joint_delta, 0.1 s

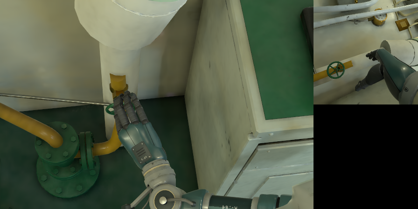R joints 18 5 -81 70 -79 -59 77, 471 150 674, 83 -13 -54, 51 60 62, 96, tips 15 -12 123, 21 106 124, 4 106 125, -13 107 122, -28 104 102. Torso joints 678. Camera 48 186 1778, 38 -7 -92, -12 -99 3

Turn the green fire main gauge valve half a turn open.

R529463438375392477589500t500500500i500500500r500500500
